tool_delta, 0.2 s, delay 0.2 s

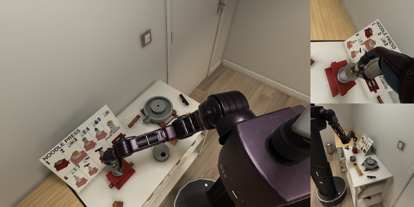R -270 889 303, 0 100 -1, -99 1 15, 19, tips 12 23 104, 20 54 105, 5 54 105, -8 35 47, -18 35 43. Base. Camera 1097, -5 80 59, 100 7 0

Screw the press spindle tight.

R499501499499500593486t500504499i500498499m500498499r500500500l500499501 B500500500
